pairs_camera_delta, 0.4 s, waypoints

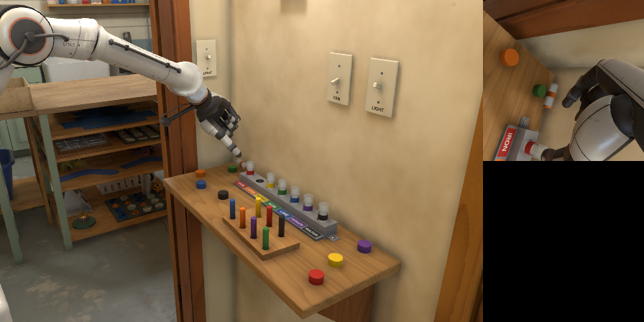R -24 -40 1239, 62 74 26, -13 -23 96, 52, tips 21 16 177, 21 117 178, 9 62 106, -14 57 94, -31 55 84. Camera 528, -1 -93 -37

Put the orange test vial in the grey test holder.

position x=-6 y=-8 z=+17 rotation rx=+4.1 ry=-8.6 rz=-6.0 thumb thumb_x=+0 thumb_y=+0 thumb_z=+0 index index_x=-1 index_y=+1 index_z=+0 middle middle_x=+0 middle_y=+0 middle_z=+0 ring ring_x=+0 ring_y=+0 ring_z=+0 little little_x=+0 little_y=+0 little_z=+0
